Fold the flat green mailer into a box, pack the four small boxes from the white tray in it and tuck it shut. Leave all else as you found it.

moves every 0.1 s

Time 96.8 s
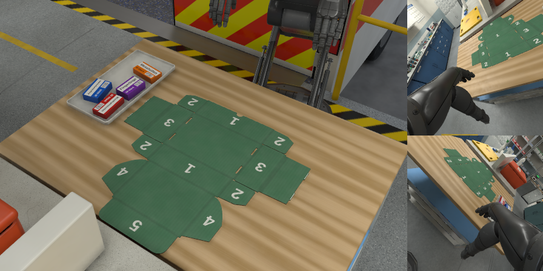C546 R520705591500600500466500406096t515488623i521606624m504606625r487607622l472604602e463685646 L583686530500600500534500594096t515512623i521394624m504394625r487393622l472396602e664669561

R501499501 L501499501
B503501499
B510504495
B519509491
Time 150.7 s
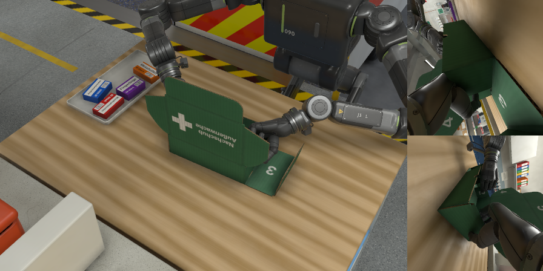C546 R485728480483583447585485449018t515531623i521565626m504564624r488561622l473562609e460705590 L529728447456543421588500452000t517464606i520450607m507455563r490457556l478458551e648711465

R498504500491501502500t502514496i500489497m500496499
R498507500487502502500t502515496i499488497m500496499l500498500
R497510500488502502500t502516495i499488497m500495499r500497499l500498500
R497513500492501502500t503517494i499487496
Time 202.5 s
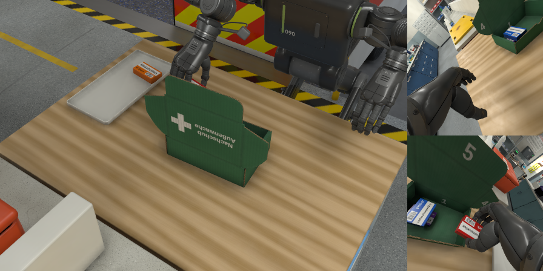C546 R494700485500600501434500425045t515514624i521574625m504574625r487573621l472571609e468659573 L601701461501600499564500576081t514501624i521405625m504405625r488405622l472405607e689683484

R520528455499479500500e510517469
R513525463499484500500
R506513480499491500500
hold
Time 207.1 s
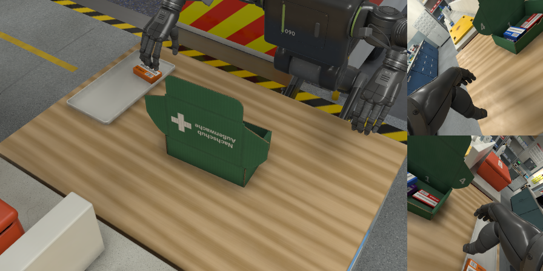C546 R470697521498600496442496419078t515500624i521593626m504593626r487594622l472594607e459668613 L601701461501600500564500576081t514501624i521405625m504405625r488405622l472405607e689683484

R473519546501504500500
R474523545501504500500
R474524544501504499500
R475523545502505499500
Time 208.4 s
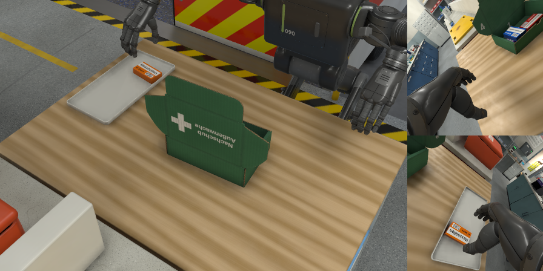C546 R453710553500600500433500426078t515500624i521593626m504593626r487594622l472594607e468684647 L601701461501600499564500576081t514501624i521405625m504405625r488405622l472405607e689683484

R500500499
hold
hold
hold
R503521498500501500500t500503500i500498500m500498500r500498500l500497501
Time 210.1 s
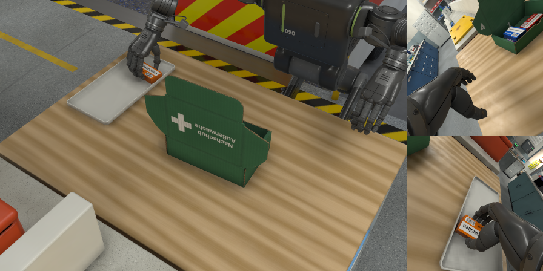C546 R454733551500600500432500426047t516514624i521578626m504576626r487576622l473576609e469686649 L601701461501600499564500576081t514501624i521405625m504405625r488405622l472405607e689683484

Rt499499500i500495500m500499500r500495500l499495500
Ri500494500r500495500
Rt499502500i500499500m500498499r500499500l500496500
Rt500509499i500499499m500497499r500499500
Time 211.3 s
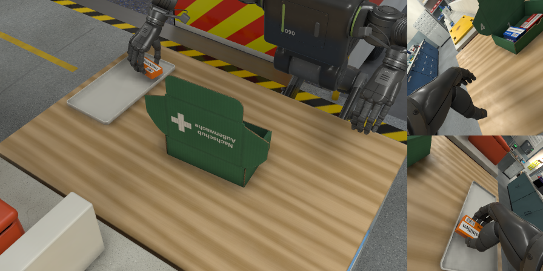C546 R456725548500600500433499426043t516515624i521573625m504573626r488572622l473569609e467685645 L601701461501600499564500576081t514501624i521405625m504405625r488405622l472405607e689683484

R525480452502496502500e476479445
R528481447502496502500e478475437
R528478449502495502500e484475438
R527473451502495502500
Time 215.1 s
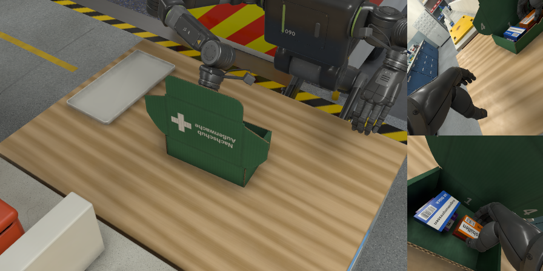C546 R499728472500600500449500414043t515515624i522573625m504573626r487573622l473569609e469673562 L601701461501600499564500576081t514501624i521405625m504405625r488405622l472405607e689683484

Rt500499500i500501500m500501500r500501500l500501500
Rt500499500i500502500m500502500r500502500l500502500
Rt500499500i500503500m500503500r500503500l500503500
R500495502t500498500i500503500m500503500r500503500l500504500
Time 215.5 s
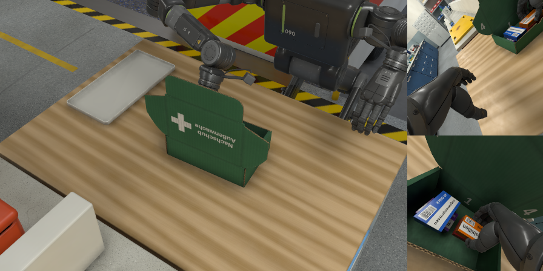C546 R499728472500600500449500414048t515513624i521576625m504575626r487575622l473571609e470673562 L601701461501600500564500576081t514501624i521405625m504405625r488405622l472405607e689683484

R499476501t500493500i500509500m500510500r500511500l500513500
R500454502500499500500t500489500i500513500m500514500r500514500l500517500
R501442507499496502500t500486500i500516500m500517500r500516500l500518498
R504445515498491503500t500491500r500512499e498474516 L499498501500501500500
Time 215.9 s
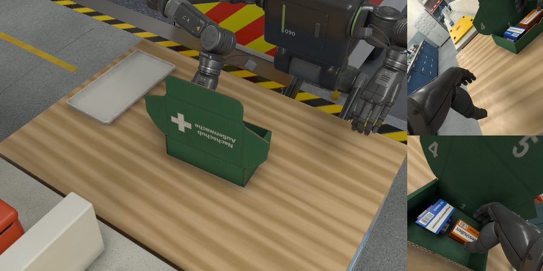C546 R499714473499600500450499413072t515503625i521589626m504589626r487589622l473590609e470668563 L601701461501600500564500576081t514501624i521405625m504405625r488405622l472405607e689683484

R505452522496486505500t500496500l500507497e493479524 L492498499497506501500
R505458525495482506500m500501499e491484528 L484497496494512501500
R503465527495481507500e489491530 L479498494493516501500
R502468526495481507500l499503499e490493530 L478496493492516501500
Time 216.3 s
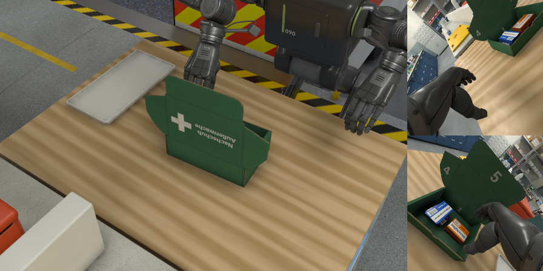C546 R500698481492599493470491405081t515498625i521594626m504594625r487596621l473593608e467661574 L596701459500600494574504567081t514501624i521405625m504405625r488405622l472405607e688683483

R501471524495481507500l499503499e490495530 L478496493492516502500e494498493
R500474524495480507500 L479496493492517502500
R498477522495480508500 L479496493492517502500
R496482521495480507500 L479498494492517501500
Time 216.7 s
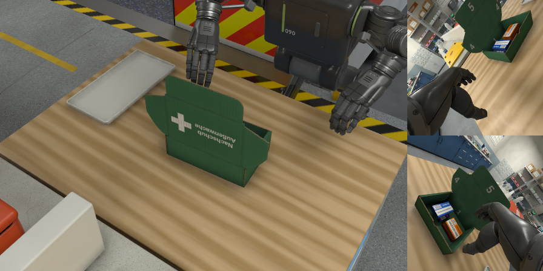C546 R500688489485597483497483402081t515499625i521594626m504594625r487596621l473596607e463660585 L588700455495599484587512548081t514501624i521405625m504405625r488405622l472405607e685682480

R495485519495481507500 L478497493492517502500
R493488518495481507500 L478497493492517502500
R492491516496481507500 L479497493492516502500
R491493515496480507500 L480497494492516501500
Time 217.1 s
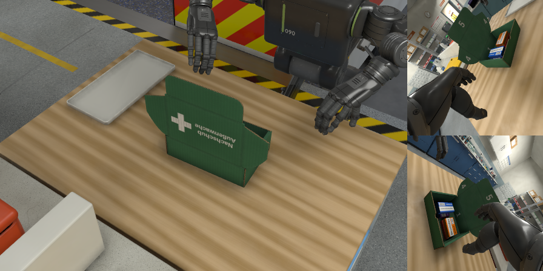C546 R498683495482594473524477406081t515499625i521594626m504594625r487596621l473596607e460664595 L579699452489596476595518526081t514501624i521405625m504405625r488405622l472405607e681683477

R490496513495480507500 L480496493492516501500
R489498512495480507500 L480497493492517502500
R488500510495481507500 L479497493492517502500
R486502508495481508500 L480497493492517502500e488499492
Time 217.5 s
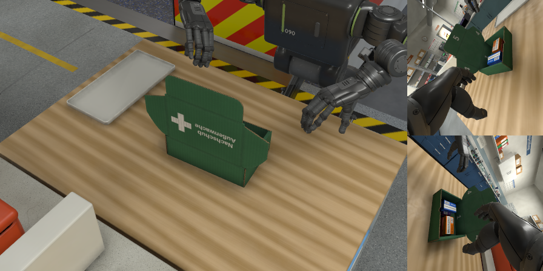C546 R493682499482591462550475417081t515499625i521594626m504594625r487596621l473596607e458670603 L571698448481593469598521503081t514501624i521405625m504405625r488405622l472405607e676684473

R485504506495480508500 L480497493492517501500
R484506504495480508500 L480497492492517502500
R484507502495480507500e498513507 L479497493492517502500
R483508500495480507500 L479497492492516502500
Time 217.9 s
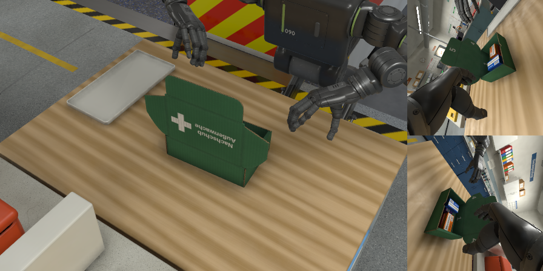C546 R488684500484586451572477435081t515499625i521594626m504594625r487596621l473596607e457676607 L562697445471589465595522478081t514501624i521405625m504405625r488405622l472405607e670684469

R482508498495480508500 L480497492492516501500
R482509496495480508500 L480497492492517501500
R482510494495480508500 L480497492492517501500
R482509492495481507500 L480497492492517502500
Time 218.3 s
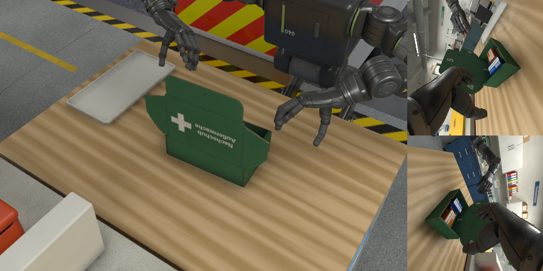C546 R481688498490581443589481458081t515499625i521594626m504594625r487596621l473596607e457680605 L554697442462585464587520456081t514501624i521405625m504405625r488405622l472405607e662686465

R482508489494481508500 L480497492492517502500
R482507486494480508500 L481497492492517502500
R482506484495480508500e503502471 L480497492492516501500
R483504481495481507500 L480497492492516501500
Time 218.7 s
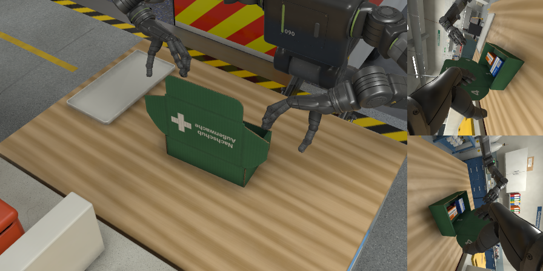C546 R474691493499576435598488484081t515499625i521594626m504594625r487596621l473596607e457684596 L546696438453581465575516436081t514501624i521405625m504405625r488405622l472405607e652687462

R485504473497487506500 L480497492492517501500
R488504466498492504500 L481497491492517501500
R490505459 L480497491492517502500e466497494
R492505459 L481497492493515502500
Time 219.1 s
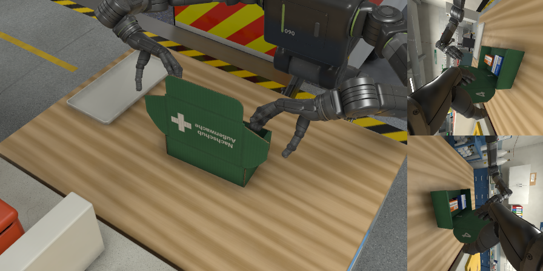C546 R469693480504574433600493498081t515499625i521594626m504594625r487596621l473596607e460683580 L537695435444576469558509419081t514501624i521405625m504405625r488405622l472405607e640687460

R495503473 L488498495495510501500
R498499489
hold
hold
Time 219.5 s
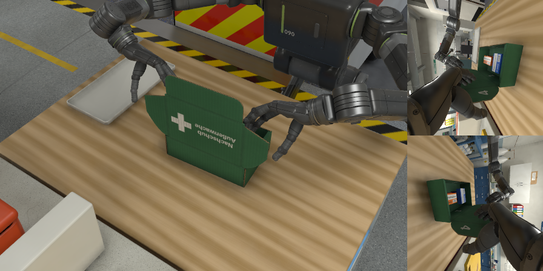C546 R467694473503574433600493497081t515499625i521594626m504594625r487596621l473596607e463682572 L534695433440575471550506414081t514501624i521405625m504405625r488405622l472405607e635687459

hold
hold
R501500500
hold
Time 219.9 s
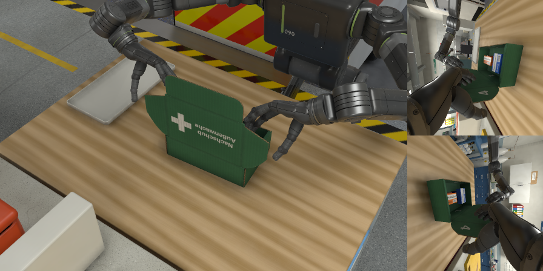C546 R467694473503574433600493497081t515499625i521594626m504594625r487596621l473596607e463682572 L534695433440575470551506414081t514501624i521405625m504405625r488405622l472405607e635687459

R502499501
hold
hold
hold
R499500497500497500500t500505500i500495500m500494500r500494500l500495502 L497499499500503500500t501494500i500505500m500506500r500504500l500506502
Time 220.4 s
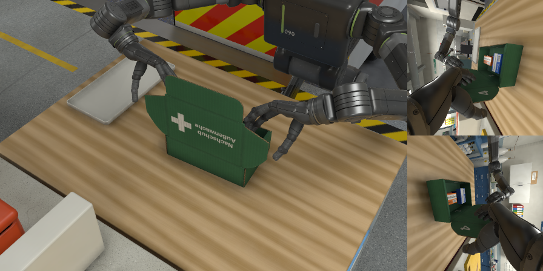C546 R467694473503574433600493497081t515499625i521594626m504594625r487596621l473596607e463682572 L534695433440575470551506414081t514501624i521405625m504405625r488405622l472406607e635687459

R500500493500494500500t500510500i500489500m500489500r500488500l500490503 L493499497500505500500t501488500i500511500m500512500r500510500l500511502
R505499490t500511500i500489500m500488500r500488500l500489502 L489499499t500487500i500511500m500512500r500511500l500513501
R509499491t500510500i500489500m500488500r500488500l500489501 L488499503t500488500i500511500m500512500r500511500l500509500
R511499494500501500500t500510500i500488500m500488500r500488500l500489500 L489498508499499500500t500489500i500512500m500512500r500511500l500509499
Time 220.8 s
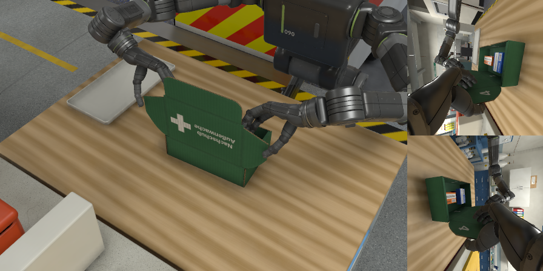C546 R469694469507574433600493502055t515511625i521581626m504580625r487581621l473582609e466681566 L530695433439575473547506412052t515487624i521419626m504420625r488418622l473420609e630686459

R512498497500504500500t500510500i500488500m500488500r500488500l500489500e498498504 L491498510499496500500t500490500i500512500m500512500r500512500l500497500
R510499500500510500500t500497500i500488500m500489500l500489500 L495499509500490500500t500504500i500512500m500511500r500512500
R509499503500516500500t500513498i499496499m500500499r500498500l500498500 L499499509500485500500t501488499i500505499m500500499r500503499l499500500
R510499505499519500500t502530494i499491497m500499498r500496499 L500499511500481501500t502471493i500509497m500501498r500505498l500501500e521495501
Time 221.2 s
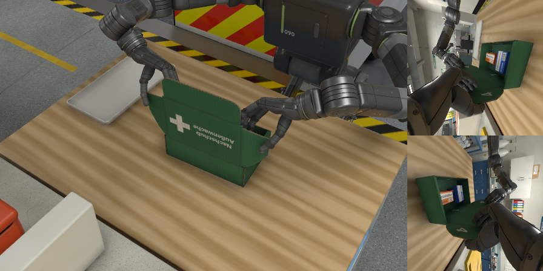C546 R472694469497574433599493487041t515514624i521569625m504570625r487573622l473573609e463681571 L528695436444575465559506419039t515484624i521431625m504430624r488427622l473420609e632686459

R511499507499521500500t503544487i499486494m500496497r500496499 L501499512500479501500t504456486i500514494m500504497l500502500
R512498505499522500500t503535489i500488496m500495498r500495499 L499499513500477501500t503466488i500512496r500505499l500502500
R511498504500523500500t502524490i500486496m500488498l500497500 L498499512500477500500t503474489i500514496m500512498l500502500
R511498503500523500500t501514494i500490498m500489499r500496500l500491500 L497498511500477500500t501485494i500511498r500503500
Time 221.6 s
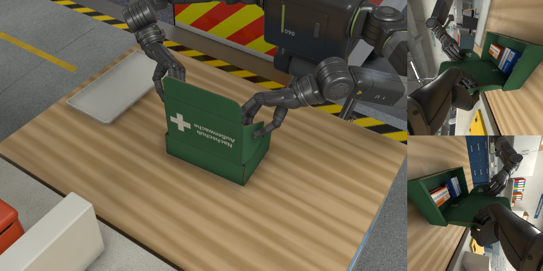C546 R475694471477574437591493459001t517544618i521558622m504563622r487568621l473573609e460680582 L528695439456574450580506440000t517454618i521441622m504437622r488432620l473422609e639683460

R512498503500522500500t501511495i500488497l499488500 L496498511500478500500t501489496m500508500r500502500l500502500
R514498503500519500500t501509497i500491498m500493499l499488500 L496498513500481500500t500492498i499509498m500506500l499501500
R516498503500515499500t500503500i500495500m501495500l499494500 L495498515500485500500t500497500i499505499m500504500
R516499503500509499500t499498502i499498501m500498501l499500500e501489502 L495499515500491500500t500501501i499501500m500502500r500499501
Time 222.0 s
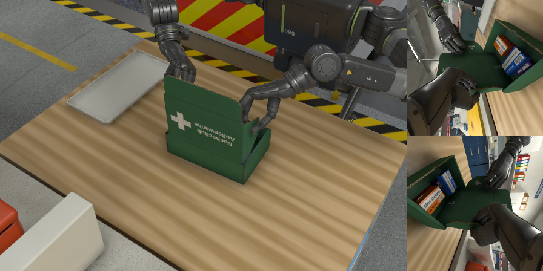C546 R479694472463574444579493439001t516541621i521555623m504558624r488566621l472561610e459675586 L527695443469574441591506460002t516459621i520445623m504440624r488433620l473423609e638678460

R515499502t499496502i499501501m500502502l500498499e502490498 L494499514t501504501i500499501m500500501l498500500
R513499500500501500500i500501501m500499501r500501501e502493497 L494500512t501502501m500501501
R512499499t500492502i501509502m500505501r500498501l500504500e502498494 L494499509t500503501i501498501
Rt500490502i501512502m500508500r500501501l500509500 L496500506t500502501i500498501m500501500l500501500
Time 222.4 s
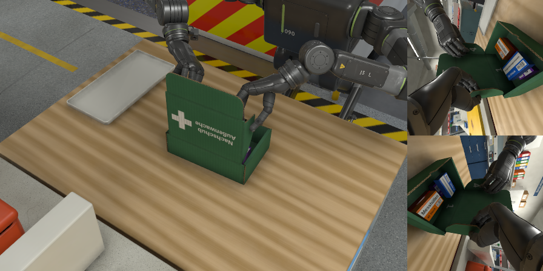C546 R484694472462574444578493438014t514530624i521559625m504560625r488565622l472563609e460672585 L525694447470574440592506462010t514467623i521443624m504441625r488432621l472424609e636677460

R504500500t500491501i500510501r500501500l500508500 Lt501502500i500498501
Rt501494501 Lt501501500i500498501m500499500
Lt501501501i500495501m500496501r500502500l500504500
Rt502501500 Lt501504501i500492501m500492501r500501500l500506500
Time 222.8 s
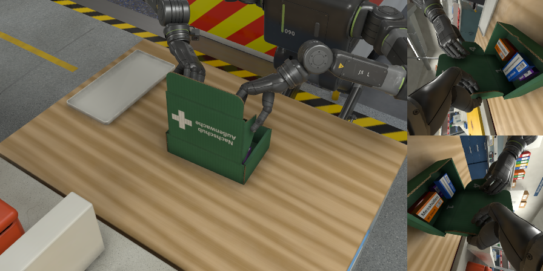C546 R484694472462574444578493438032t514520625i521567625m504567625r487567622l473569609e460672585 L525695447470574440592506461018t514472625i521439625m504439625r488433621l473427609e635677460

R501499501t502504499i500498500m500499500r500498500l500498500 L501499501t501501500i500500501m500501500l500501500
R500499506500499500500t501506499i500495500m500496500r500495500l500495500 L503498504500502501500i500505500m500506500r500505500l500505500
R499500511500497500500t501504499r500495500 L506498507500504501500m500506500l500505500
R498500511i500495500m500496500r500495500l500495500 L507498506i500507500m500506500
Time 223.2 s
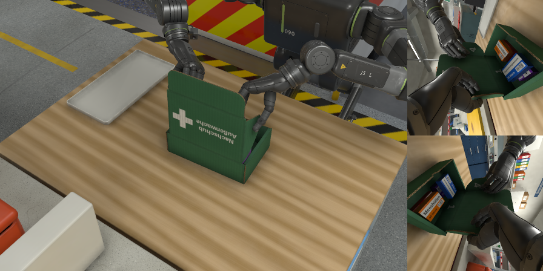C546 R484695474464574444580493440025t515523625i521562625m504564625r488562622l473565609e459673586 L526695449468574441591507458018t514475625i521442625m504442626r488437621l473433609e637678460

R498499508i500495500m500495500r500495500l500495500 L506499503i500506500m500506500r500505500l500505500
R497499504i500495500r500495500l500495500 L504499500i500506500l500505500
R497499502i500495500m500495500r500495500l500495500 L503499499t501496499i500504499m500501499r500505500l500506500
R498499502i500495500m500495500r500495500l500495500 L503499499t502486497i500507497m500502498r500509500l500510500
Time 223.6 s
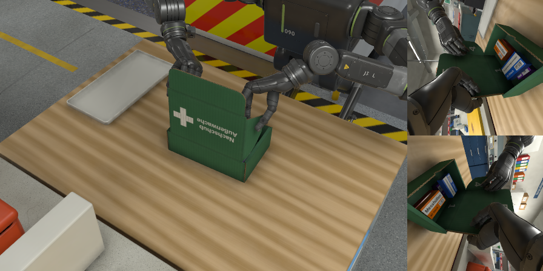C546 R482695475464574443580493440019t515523624i521556626m504558625r487557622l473559609e459674588 L527695449467574441591507458011t515473624i521448625m504447625r488442622l473439609e638678460

R499499502i500495500m500495500r500495500l500495500 Lt502478493i499509495m501504497r500509500l500511500
R500501502i500495500m500495500r500495500l500495500 L502501501t502485496i500505498m500503499
R502504502t500501500m500495500 L502503502500500501500t501487496i500503499m500502499r500504498l500502499
R503506505497499501500t500506500i500498499m500500499r500499499l500499500 L504506504498501502500t501486495i500506498m500502499r500505498l501503499
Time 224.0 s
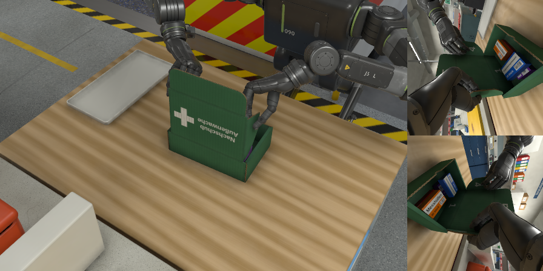C546 R482695476464574443580493440013t515523624i521551626m504552625r487552622l473554609e459674589 L527695449466574441590507457000t515466623i521452623m504449624r487447622l472446609e639679460

R504507509494498503500t502517496i499493496m500499498r501497499l500499500 L507508507495502504500t502483493i499507496m500503498
R505508512491496504500t503527492i499489494m500497497r501496498 L508510510493503506500t503481492i499509495r501505498l501502499
R507509513490496504500t504528490i499489494m501495497r501496498l500498499 L509513511492504507500t503480492m500504498r501506498l502502499
R507512514488496504500i499491496m501494498 L510515512491504508500t503478491i499511495m501506498
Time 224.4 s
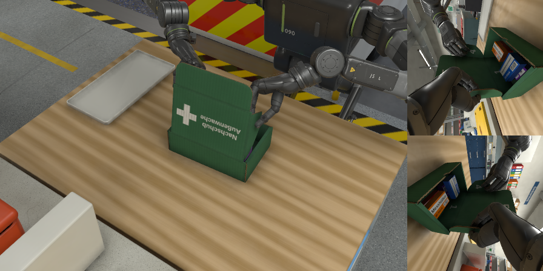C546 R485698480463564433583491446000t515534623i520546623m504551623r488553622l472555609e457678595 L530697453458564436587510452000t515464622i522453623m504449623r487448622l473446609e645682460

R507514515487496504500t503522492i499489496 L511518512490504509500i498512495r501505498l501501500
R506517514487495504500i500487495m500495499 L510520512490504509500r502506498
R505518513486495504500t504523491i501486494m500494498 L510522511491505510500t505478492
R504521512486495504500m500494498 L508524509491505510500l499502499
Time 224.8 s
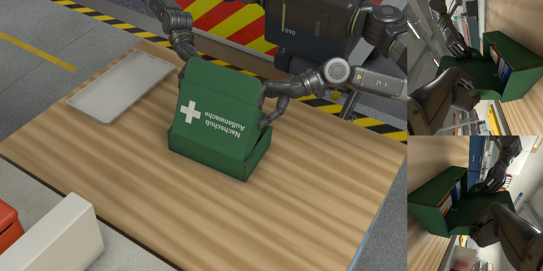C546 R488703485465548420588487454000t514534623i521545624m505549624r488552621l473555609e456684605 L533702458446548431582513444000t513465622i522454624m505450624r488448623l474445609e653690462

R503522511486496503500t504524491r500497499 L508525507491504510500
R502523509487496502500 L506525506492503510500t507477491i497512494
R501523508488497502500i499485492m500494497 L506525504493503509500
R499518505492498501500 L504520501496502506500
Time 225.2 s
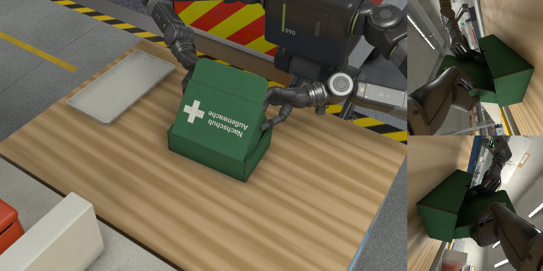C546 R490709488468531410591484462000t513535623i520546624m504549624r487552622l474555609e457694612 L535709462436531429577516438000t512464622i520453624m504450624r488448623l474444609e659701466

Lt509478491l497502500
Rt506523491i499484492l497498500 L500507495
Lt511478491l495502500
hold
L500505495t507486495i500508496m500503498r500504498l498501500
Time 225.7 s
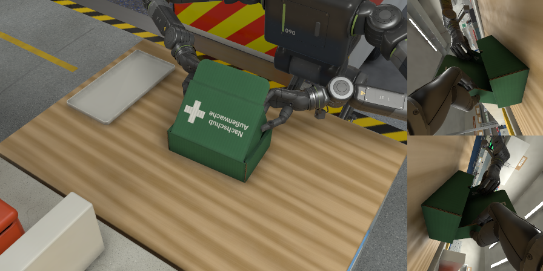C546 R491710489468529410591484463000t513535623i520546624m504549624r487553622l474556609e458696613 L535710462435528429576516437000t512464623i520453624m504450624r488448623l475444609e660704467

Rt507523491m501493497l496497499 L501503497t501498500i500501500m500501500r500501500l499500500
L502501498t500501500i500499500m500499500r500499500l500499500
Rt508523491l495497500 L502500499t500502500i500499500m500499500r501499500l500499500
L504497503t500502499i500499499m500498499r501498499l500498500
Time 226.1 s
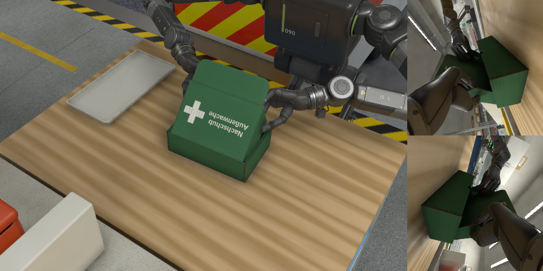C546 R490710488468529410591484463000t513535623i520546624m504549624r487552622l474555609e457696613 L536710462436530429577517438002t512466623i520450625m504447625r488445624l475441610e661704467

Ri498484492m501493496l494497500 L508492510t500503500i500498499m500498499r501498499
L512486518t501507501i500486501m500490500r500491499l499493500
Rt509524490r500498499l493497500 L515483521500500501500t502513502i500480500m500482500r500485498l498488499
L521483517501500500500t503517501i500475499m500477499r500479498l497481498
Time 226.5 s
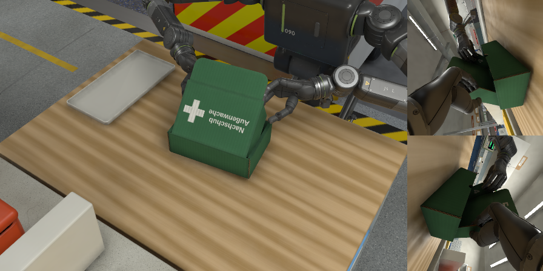C546 R490710489468528410591484463000t513534623i521545624m505548624r487551621l474553609e457696614 L540705469436530429577517438026t513475624i520434625m504433625r488433622l474431610e663702468

L534488501504498498500t502519501i500480500m500480500r500482499l498482499
Rt510525490r500499500l491499500 L542491486507496495500t501519501i500483501m500483501r500486500l499482500
L541492476511494492500t501519500i500485501m500485501r499484500l500486499
L532489476514493491500t501518500i500484500m500484501r500484500l500487496
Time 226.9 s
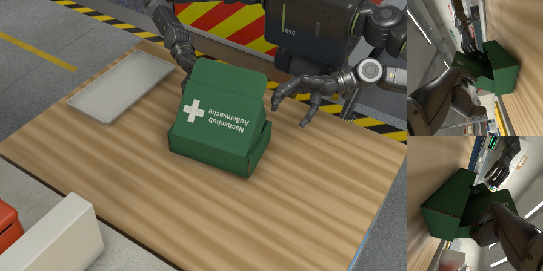C546 R490710488468528410591484462000t514534623i521545624m505548624r487551621l474553610e458696614 L555702464443542430581517444073t515498625i520411626m504411625r488411622l473408608e677693474

L520484479515490491500i500488500m500488500r500486500l500491496
L511481485515489492500t500505500r500492500
Rt511525489i497484491l489499500 L502477490514487494500t500499500l499495498e485485489
L498475493513485495500m500499500e478485485
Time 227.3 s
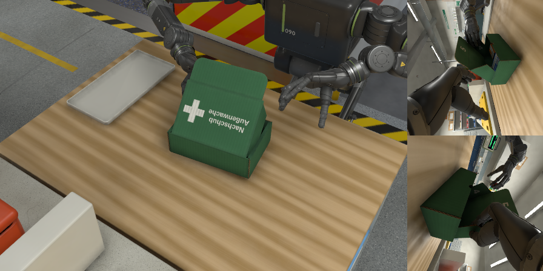C546 R490710488468528410591484462000t514534623i521545624m505548624r487551621l474553610e458696614 L560696458458560432590519461090t515506625i521401626m504401625r488401622l473402606e678686474

L496474494512485495500
L495474495513485495500
L491475497514485496500
Rt511525489i497483491l488500500 L488477499514486498500
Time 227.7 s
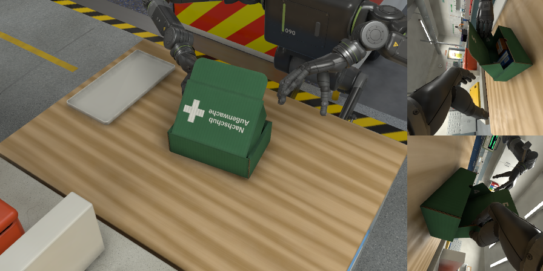C546 R490710488468528410591484462000t514534623i521545624m505548624r487551621l474553610e458696614 L558687457475574438597518483089t515505625i521401626m504401625r488401622l472401605e666680468

L485479500514486499500
L485479500514486499500
L484479500514486499500
Rt512526489m500493496r501499500l487500500 L484480501514486500500
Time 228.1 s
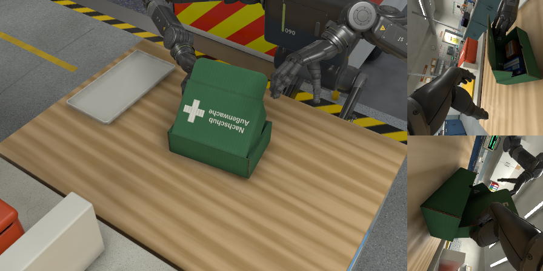C546 R490710488468528410591484462000t514534623i521545624m505548624r487551621l474553609e458696614 L553679457487585449598518505089t515505625i521401626m504401625r488401622l472401605e653674463

L481484503514485501500
L478487504513485502500
Rt513526489r500499500l486500500 L476491505513485503500
L475492506512485504500e470487499
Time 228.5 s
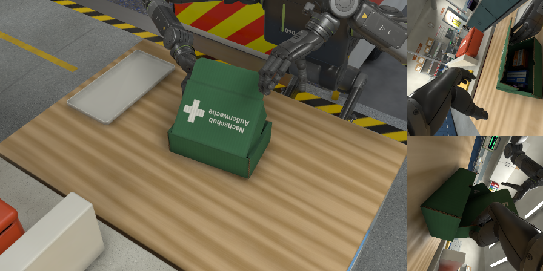C546 R490710489468528410591484463000t514534623i521545624m505548624r488551622l474554609e458696614 L544675459493593464595518527089t515505625i521401626m504401625r488401622l472401605e640668462

L475493507512485505500e471486501
Rl485501500 L473494507512485503500
L470500509512485501500
L467506510513485498500
